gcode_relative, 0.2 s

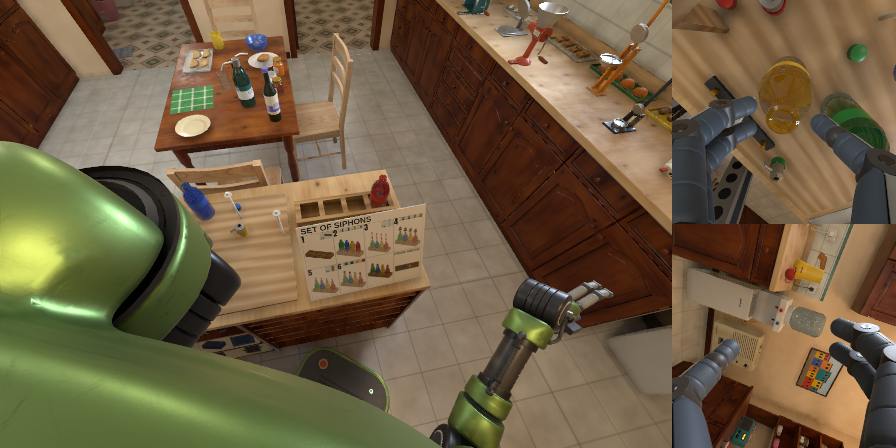R 514 -435 300, 64 -73 -24, 42 7 90, 80, tips 0 -49 146, 12 48 147, -12 48 147. L 171 781 207, -6 0 -100, 100 -4 -6, 47, tips 0 32 145, 12 -31 146, -12 -32 147. Base. Camera 94 33 934, 47 24 -85, 45 -89 0

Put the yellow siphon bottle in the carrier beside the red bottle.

T1 G91 G1 X0.0 Y0.0 Z0.0 A0.0 B0.0 C0.0 S79.7
T2 G91 G1 X0.7 Y-0.1 Z-5.1 A0.0 B0.0 C0.0 S47.3
